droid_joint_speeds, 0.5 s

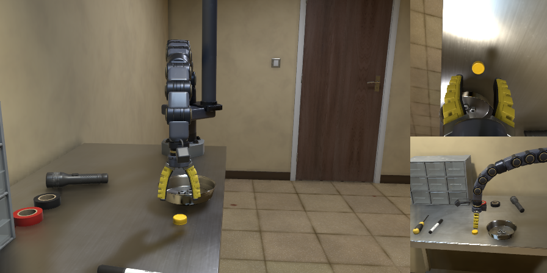R joints -47 27 -3 7 1 21 1, 369 466 65, 7 8 -99, 79 -62 0, 53. Camera 835 1091 365, -64 -74 -21, -76 65 1

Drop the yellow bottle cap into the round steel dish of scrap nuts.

[0.01, 0.10, 0.00, -0.08, -0.03, 0.00, 0.01, 0.42]
